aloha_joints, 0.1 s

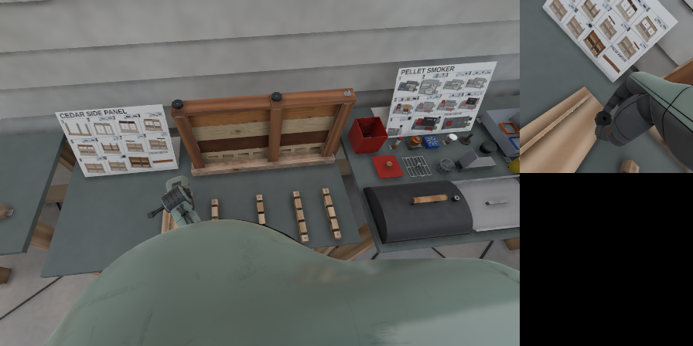R joints -11 5 82 -10 -51 17, 605 96 750, 0 0 -100, 100 -4 0, 14, tips 20 32 148, 21 80 150, 8 52 78, -13 49 70. Torso joints 725. Base. Head -24 60. Camera 91 -26 1688, 46 -20 -87, -40 -92 0
[-0.199, 0.083, 1.429, -0.182, -0.887, 0.304, 0.13, 0.020, 0.032, 0.148, 0.021, 0.080, 0.150, 0.008, 0.052, 0.078, -0.013, 0.049, 0.070, 0.725, 0.000, 0.000, 0.000, -0.414, 1.045]

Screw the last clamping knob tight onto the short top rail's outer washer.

[-0.111, 0.046, 1.587, -0.098, -0.994, 0.164, 0.00, 0.021, 0.045, 0.145, 0.022, 0.068, 0.147, 0.008, 0.053, 0.076, -0.013, 0.050, 0.069, 0.725, 0.000, 0.000, 0.000, -0.413, 1.045]
